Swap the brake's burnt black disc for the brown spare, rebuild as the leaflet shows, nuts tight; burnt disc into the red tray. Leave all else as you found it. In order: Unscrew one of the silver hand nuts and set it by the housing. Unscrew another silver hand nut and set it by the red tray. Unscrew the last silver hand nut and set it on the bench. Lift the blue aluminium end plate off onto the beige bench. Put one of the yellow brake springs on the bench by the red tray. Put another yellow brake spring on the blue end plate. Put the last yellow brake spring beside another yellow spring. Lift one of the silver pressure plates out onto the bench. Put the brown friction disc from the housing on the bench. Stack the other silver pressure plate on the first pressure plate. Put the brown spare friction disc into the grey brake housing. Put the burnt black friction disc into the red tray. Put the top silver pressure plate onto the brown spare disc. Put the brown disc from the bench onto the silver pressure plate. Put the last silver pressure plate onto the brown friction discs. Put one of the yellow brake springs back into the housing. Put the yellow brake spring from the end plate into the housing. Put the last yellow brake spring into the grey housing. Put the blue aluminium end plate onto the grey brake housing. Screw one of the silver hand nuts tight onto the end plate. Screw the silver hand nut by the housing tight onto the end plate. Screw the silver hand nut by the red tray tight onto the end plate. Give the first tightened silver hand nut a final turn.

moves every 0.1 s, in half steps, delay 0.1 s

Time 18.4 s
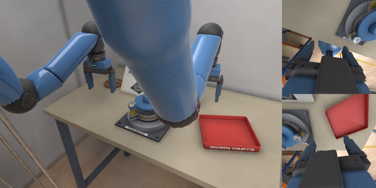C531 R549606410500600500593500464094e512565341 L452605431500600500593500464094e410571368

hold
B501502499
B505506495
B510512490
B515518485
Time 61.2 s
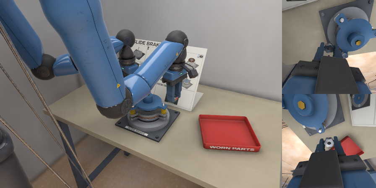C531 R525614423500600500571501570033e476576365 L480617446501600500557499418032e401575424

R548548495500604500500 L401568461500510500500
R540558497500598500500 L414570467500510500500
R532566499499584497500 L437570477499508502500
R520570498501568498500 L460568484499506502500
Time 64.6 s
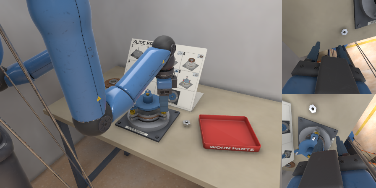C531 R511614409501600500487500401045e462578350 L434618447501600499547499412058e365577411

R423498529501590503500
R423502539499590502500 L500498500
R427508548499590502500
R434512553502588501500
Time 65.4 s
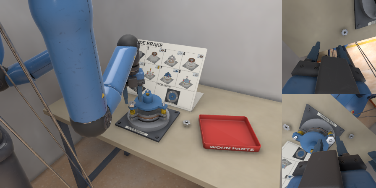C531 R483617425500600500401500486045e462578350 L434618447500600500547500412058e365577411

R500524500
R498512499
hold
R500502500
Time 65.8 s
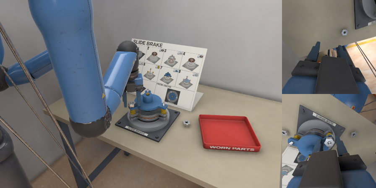C531 R482622425500600500400500493045e462578350 L434618447500600500547500412058e365577411

hold
hold
R500498500500500500460
R500498500500500500460
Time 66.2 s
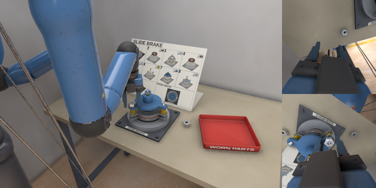C531 R482622425500600500400500492045e461578349 L434618447500600500547500412058e365577411

R500500500500500500460
R500500500500500500462
hold
hold
R500500500500492500500
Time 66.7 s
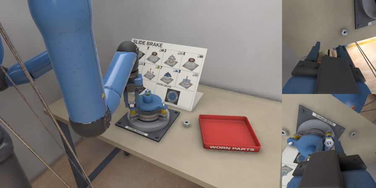C531 R482622425500600500400500492033e462578350 L434618447500600500547500412058e365577411

R500500500500450500500
R500500500500406500500
R501500498500388500500
R501500498500384500500
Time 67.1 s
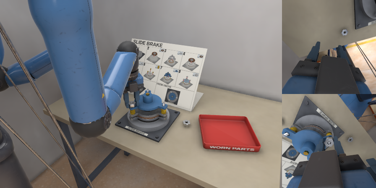C531 R482622426500600500409500458033e462578350 L434618447500600500547500412058e365577411

R501500498500384500500
R503500499500384500500
R502500501501384498500
R502500501501384498500
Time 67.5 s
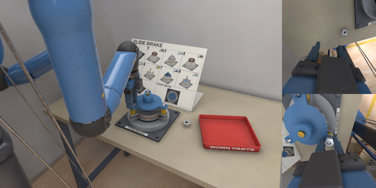C531 R482622425499600500465500407032e462578350 L434618447500600500547500412058e365577411

R502500501500386500500
R502500501500386500500
R502500501500384500500
R502500501500384500500
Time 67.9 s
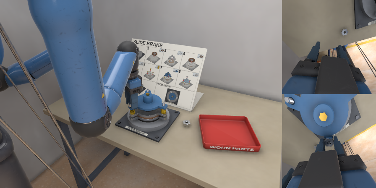C531 R482622425500600500558500419032e462578350 L434618447500600500547500412058e365577411

R502500501500384500500
R502500501500384500500
R502500501500386500500
R502500501500384500500
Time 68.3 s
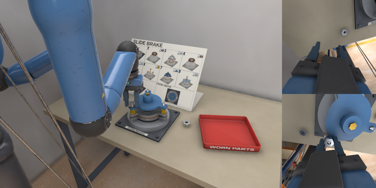C531 R482622425500600500600500494032e462578350 L434618447500600500547500412058e365577411

R502500501500384500500
R500500500500384500500
R500500500500386500500
R500500500500386500500
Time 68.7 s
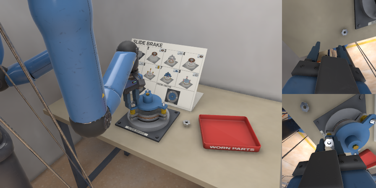C531 R482622425500600500568500573032e462578350 L434618447500600500547500412058e365577411

R500500500500384500500
R500500500500384500500
R500500500500384500500
R500500500500384500500
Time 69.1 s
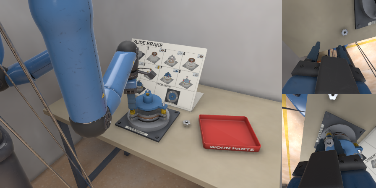C531 R482622425500600500488500599032e462578350 L434618447500600500547500412058e365577411

R500500500500384500500
R500500500500394500513
R500500500500434500500
R500500500500478500500
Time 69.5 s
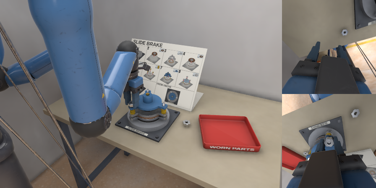C531 R482622425500600500417500556032e462578350 L434618447500600500547500412058e365577411

hold
hold
hold
R500500500500508500500
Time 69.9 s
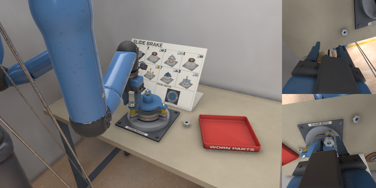C531 R482622425500600500412500547045e462578350 L434618447500600500547500412058e365577411

R500500500500550500500
R500500500500594500500
R500498500500612500500
R500498500500616500500
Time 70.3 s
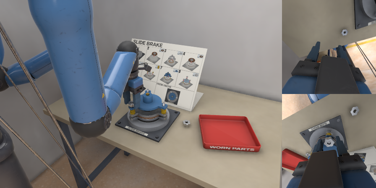C531 R482622426500600500435500576045e462578350 L434618447500600500547500412058e365577411

R500500500500618500500
R500500500500618500500
R500500500500618500500
R498500499500616500500
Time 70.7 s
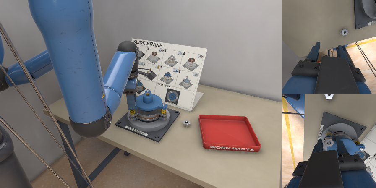C531 R482622426500600500519500598045e462578350 L434618447500600500547500412058e365577411

R498500499500616500500
R500498500500618500500
R500498500500618500500
R500500500500618500500
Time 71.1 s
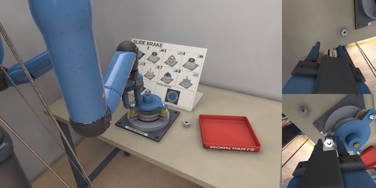C531 R482622425500600500582500557045e462578350 L434618447500600500547500412058e365577411

R500500500502618501500
R500500500502616501500
R501500498500618500500
R500500500499618502500
